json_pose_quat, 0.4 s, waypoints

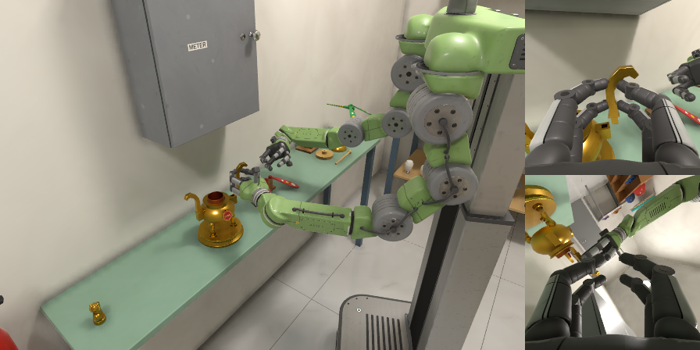R 523 -102 211, 0 100 0, -87 0 50, 21, tips 18 -18 146, 18 19 146, -18 19 146, -18 -18 146. L 614 20 214, 69 -73 0, -72 -68 -8, 8, tips 18 11 144, 18 -13 145, -18 -11 145, -18 14 145. Base. Camera 269 969 788, 23 -84 -50, -97 -24 -4
{"right": {"position": [0.523, -0.102, 0.211], "rotation": [0.356, -0.353, 0.611, 0.613], "gripper": 0.021, "thumb": [0.018, -0.018, 0.146], "index": [0.018, 0.019, 0.146], "middle": [-0.018, 0.019, 0.146], "ring": [-0.018, -0.018, 0.146]}, "left": {"position": [0.614, 0.020, 0.214], "rotation": [0.252, 0.638, -0.307, 0.659], "gripper": 0.008, "thumb": [0.018, 0.011, 0.144], "index": [0.018, -0.013, 0.145], "middle": [-0.018, -0.011, 0.145], "ring": [-0.018, 0.014, 0.145]}, "base": [0.000, 0.000, 0.000]}

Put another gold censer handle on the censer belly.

{"right": {"index": [0.018, 0.018, 0.146]}, "left": {"position": [0.637, 0.018, 0.201], "rotation": [0.135, 0.651, -0.278, 0.694], "gripper": 0.000, "thumb": [0.019, -0.010, 0.133], "index": [0.018, 0.020, 0.125], "middle": [-0.018, 0.021, 0.124], "ring": [-0.018, -0.020, 0.124]}}
